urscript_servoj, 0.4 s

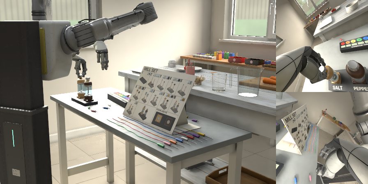R joints 98 55 -96 119 -58 98 39, 367 -181 262, 0 0 -100, -79 -62 0, 38, tips 14 23 134, 25 78 135, 7 78 135, -11 43 71. L joints 68 52 -82 138 34 -87 97, 528 84 170, 0 0 -100, -99 12 0, 20, tips 16 -33 134, 25 -68 135, 6 -71 135, -11 -43 69. Torso joints 724. Base. Camera -1281 -1116 529, 89 39 -22, 40 -92 0
servoj([1.7101, 0.9620, -1.6719, 2.0834, -1.0202, 1.7027, 0.6886]) # right
rq_move(161) # right
set_thumb([0.014, 0.023, 0.134]) # right
set_index([0.025, 0.078, 0.135]) # right
set_middle([0.007, 0.078, 0.135]) # right
set_ring([-0.011, 0.043, 0.071]) # right
servoj([1.1872, 0.9031, -1.4285, 2.4132, 0.5978, -1.5193, 1.6983]) # left
rq_move(206) # left
set_thumb([0.016, -0.033, 0.134]) # left
set_index([0.025, -0.068, 0.135]) # left
set_middle([0.006, -0.071, 0.135]) # left
set_ring([-0.011, -0.043, 0.069]) # left
set_torso([0.724])
set_base([0.000, 0.000, 0.0000])

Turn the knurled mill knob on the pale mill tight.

servoj([1.7134, 0.9649, -1.6697, 2.0831, -1.0161, 1.7064, 0.6868]) # right
set_ring([-0.011, 0.044, 0.071]) # right
servoj([1.2447, 1.0786, -1.4756, 2.3591, 0.7660, -0.9227, 1.0043]) # left
rq_move(245) # left
set_thumb([0.016, -0.047, 0.130]) # left
set_index([0.024, -0.060, 0.133]) # left
set_middle([0.006, -0.063, 0.133]) # left
set_ring([-0.011, -0.044, 0.064]) # left
set_torso([0.721])
set_base([0.000, 0.000, 0.0004])
